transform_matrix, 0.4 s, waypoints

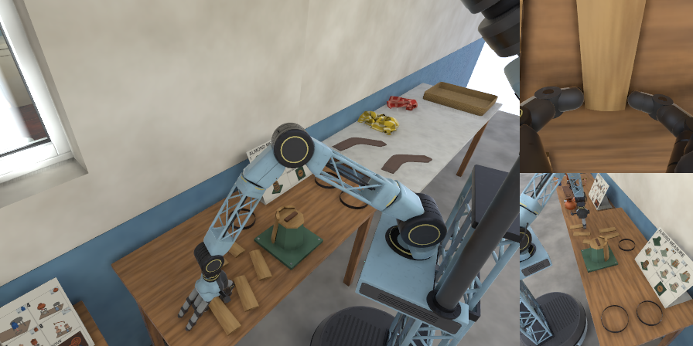R 634 387 7, 0 0 -100, 39 92 0, 51, tips 0 -38 160, 30 124 157, 0 36 162, -30 124 157. Base. Camera 166 912 1130, 38 -71 -59, -88 -48 2
matrix: -0.921 0.390 0.004 0.634 0.390 0.921 -0.005 0.387 -0.006 -0.003 -1.000 0.007; gripper: 0.051; thumb: 0.000 -0.038 0.160; index: 0.030 0.124 0.157; middle: 0.000 0.036 0.162; ring: -0.030 0.124 0.157
base: 0.000 0.000 0.000

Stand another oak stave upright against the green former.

matrix: -0.921 0.389 0.004 0.634 0.389 0.921 -0.006 0.387 -0.006 -0.004 -1.000 0.006; gripper: 0.032; thumb: 0.000 -0.035 0.159; index: 0.030 0.120 0.161; middle: 0.000 0.030 0.160; ring: -0.030 0.120 0.161
